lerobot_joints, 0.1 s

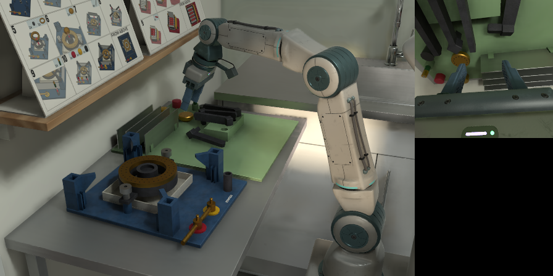R joints 5 11 -20 80 11 70 -22, 563 -169 98, 35 -2 -94, 7 100 0, 60. Torso joints 107. Base. Camera 58 1060 623, 31 -84 -43, -94 -34 -1
{"j1.pos": 5.1, "j2.pos": 10.9, "j3.pos": -19.6, "j4.pos": 80.5, "j5.pos": 11.3, "j6.pos": 70.2, "j7.pos": -22.1, "grip.pos": 55, "t1.pos": 107.4, "forward.pos": 0.0, "left.pos": 0.0, "turn_left.pos": 0.0}

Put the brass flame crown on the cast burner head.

{"j1.pos": 9.7, "j2.pos": 15.0, "j3.pos": -22.4, "j4.pos": 78.8, "j5.pos": 20.8, "j6.pos": 67.7, "j7.pos": -39.0, "grip.pos": 55, "t1.pos": 107.1, "forward.pos": 0.0, "left.pos": 0.0, "turn_left.pos": 0.0}
